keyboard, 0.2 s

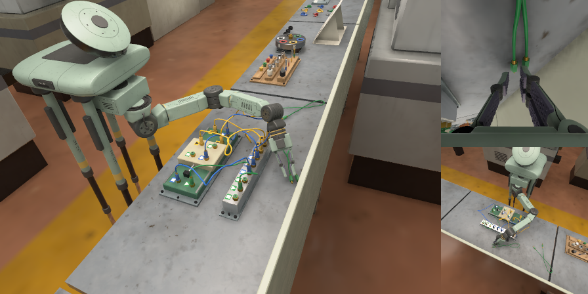R 195 852 861, 20 76 -62, 96 -28 -2, 21. Base. Camera 893, -6 63 77, 100 9 0

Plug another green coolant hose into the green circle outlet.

> d1 f7
